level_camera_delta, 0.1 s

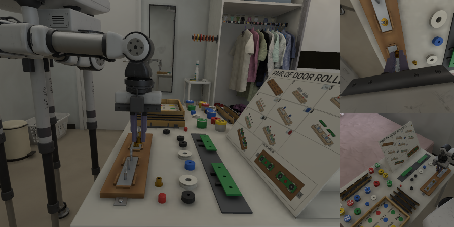R -75 194 495, 0 100 1, 100 0 3, 11. Base. Camera 274, 1 25 97, 100 -4 0

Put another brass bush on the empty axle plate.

R487503483500500500489 B500500500
